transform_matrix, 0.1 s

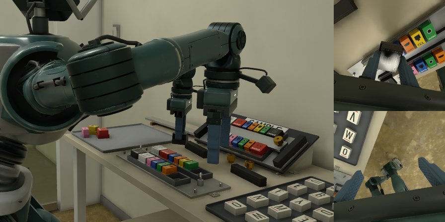R 370 -345 212, 0 0 -100, -52 -86 0, 110. L 443 172 105, -1 1 -100, -48 -88 -1, 36. Base. Camera 79 -1062 435, 24 95 -19, 97 -24 3
right matrix: 0.856 -0.517 0.004 0.370 -0.517 -0.856 -0.001 -0.345 0.004 -0.001 -1.000 0.212; gripper: 0.110
left matrix: 0.879 -0.477 -0.010 0.443 -0.477 -0.879 0.012 0.172 -0.015 -0.006 -1.000 0.105; gripper: 0.036
base: 0.000 0.000 0.000

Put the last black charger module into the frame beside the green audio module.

right matrix: 0.856 -0.517 0.004 0.370 -0.517 -0.856 0.000 -0.345 0.003 -0.002 -1.000 0.212
left matrix: 0.675 -0.738 -0.012 0.454 -0.737 -0.675 0.010 0.109 -0.015 0.003 -1.000 0.105; gripper: 0.026
